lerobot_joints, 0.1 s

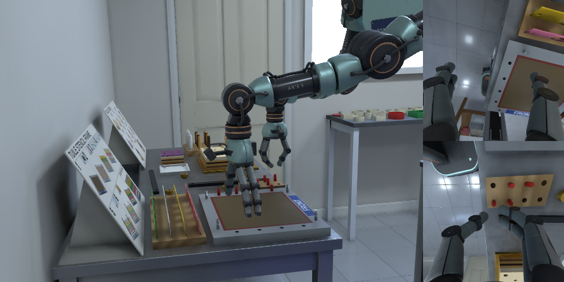R joints -22 34 112 31 -86 20, 313 -369 84, 1 0 -100, 99 -14 1, 17, tips 0 -18 145, 12 16 146, -12 17 147. L joints 50 -17 28 -11 -80 106, 619 52 129, 0 0 -100, 0 -100 0, 126, tips 0 75 145, 12 -74 147, -12 -74 147. Torso joints 932. Base. Camera 956 891 450, -30 -93 -20, -95 32 -3
{"right_j1.pos": -21.7, "right_j2.pos": 34.2, "right_j3.pos": 111.7, "right_j4.pos": 31.4, "right_j5.pos": -86.2, "right_j6.pos": 19.8, "right_grip.pos": 13, "right_thumb_x.pos": 0.0, "right_thumb_y.pos": -17.8, "right_thumb_z.pos": 145.2, "right_index_x.pos": 11.5, "right_index_y.pos": 15.9, "right_index_z.pos": 146.5, "right_middle_x.pos": -11.5, "right_middle_y.pos": 16.8, "right_middle_z.pos": 146.6, "left_j1.pos": 50.5, "left_j2.pos": -17.5, "left_j3.pos": 27.7, "left_j4.pos": -11.2, "left_j5.pos": -79.7, "left_j6.pos": 105.7, "left_grip.pos": 100, "left_thumb_x.pos": 0.0, "left_thumb_y.pos": 75.1, "left_thumb_z.pos": 145.4, "left_index_x.pos": 11.5, "left_index_y.pos": -74.1, "left_index_z.pos": 146.5, "left_middle_x.pos": -11.5, "left_middle_y.pos": -74.1, "left_middle_z.pos": 146.5, "t1.pos": 932.0, "forward.pos": 0.0, "left.pos": 0.0, "turn_left.pos": 0.0}

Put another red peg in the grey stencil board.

{"right_j1.pos": -20.8, "right_j2.pos": 29.9, "right_j3.pos": 106.4, "right_j4.pos": 27.8, "right_j5.pos": -83.2, "right_j6.pos": 15.9, "right_grip.pos": 13, "right_thumb_x.pos": 0.0, "right_thumb_y.pos": -17.1, "right_thumb_z.pos": 145.1, "right_index_x.pos": 11.5, "right_index_y.pos": 16.3, "right_index_z.pos": 146.5, "right_middle_x.pos": -11.5, "right_middle_y.pos": 16.2, "right_middle_z.pos": 146.7, "left_j1.pos": 50.6, "left_j2.pos": -17.4, "left_j3.pos": 27.4, "left_j4.pos": -11.2, "left_j5.pos": -79.6, "left_j6.pos": 105.7, "left_grip.pos": 100, "left_thumb_x.pos": 0.0, "left_thumb_y.pos": 75.2, "left_thumb_z.pos": 145.4, "left_index_x.pos": 11.5, "left_index_y.pos": -74.1, "left_index_z.pos": 146.5, "left_middle_x.pos": -11.5, "left_middle_y.pos": -74.1, "left_middle_z.pos": 146.5, "t1.pos": 932.0, "forward.pos": -0.1, "left.pos": 0.0, "turn_left.pos": 0.0}
